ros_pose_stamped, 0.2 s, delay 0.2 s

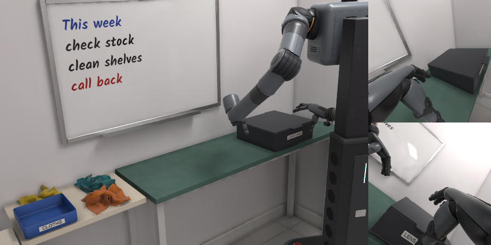R 215 93 171, 63 33 -71, 63 33 71, 96, tips 17 -13 122, 29 106 123, 6 107 125, -18 107 121. L 210 399 165, 13 -38 -92, -99 1 -15, 96, tips 17 13 122, 29 -106 123, 6 -107 125, -18 -107 121. Base. Camera -1426 887 740, 95 -12 -30, -14 -99 -5
right_pose: {position: {x: 0.2146, y: 0.0926, z: 0.1713}, orientation: {x: 0.478, y: 0.791, z: 0.326, w: 0.199}}
right_gripper: {position: 0.0960}
right_thumb: {thumb_x: 0.0166, thumb_y: -0.0131, thumb_z: 0.1216}
right_index: {index_x: 0.0291, index_y: 0.1061, index_z: 0.1231}
right_middle: {middle_x: 0.0056, middle_y: 0.1070, middle_z: 0.1251}
right_ring: {ring_x: -0.0180, ring_y: 0.1070, ring_z: 0.1212}
left_pose: {position: {x: 0.2100, y: 0.3990, z: 0.1653}, orientation: {x: 0.679, y: -0.705, z: 0.186, w: 0.085}}
left_gripper: {position: 0.0960}
left_thumb: {thumb_x: 0.0171, thumb_y: 0.0128, thumb_z: 0.1219}
left_index: {index_x: 0.0291, index_y: -0.1064, index_z: 0.1233}
left_middle: {middle_x: 0.0056, middle_y: -0.1073, middle_z: 0.1248}
left_ring: {ring_x: -0.0180, ring_y: -0.1068, ring_z: 0.1211}
base: {forward: 0.0000, left: 0.0000, turn_left: 0.000}

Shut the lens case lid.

right_pose: {position: {x: 0.2060, y: 0.0980, z: 0.1891}, orientation: {x: 0.486, y: 0.804, z: 0.293, w: 0.177}}
right_thumb: {thumb_x: 0.0167, thumb_y: -0.0134, thumb_z: 0.1222}
right_index: {index_x: 0.0290, index_y: 0.1059, index_z: 0.1242}
right_middle: {middle_x: 0.0056, middle_y: 0.1072, middle_z: 0.1250}
right_ring: {ring_x: -0.0175, ring_y: 0.1066, ring_z: 0.1214}
left_pose: {position: {x: 0.2100, y: 0.3992, z: 0.1652}, orientation: {x: 0.679, y: -0.705, z: 0.186, w: 0.085}}
left_thumb: {thumb_x: 0.0174, thumb_y: 0.0133, thumb_z: 0.1217}
left_index: {index_x: 0.0292, index_y: -0.1057, index_z: 0.1232}
left_middle: {middle_x: 0.0056, middle_y: -0.1075, middle_z: 0.1248}
left_ring: {ring_x: -0.0184, ring_y: -0.1067, ring_z: 0.1211}
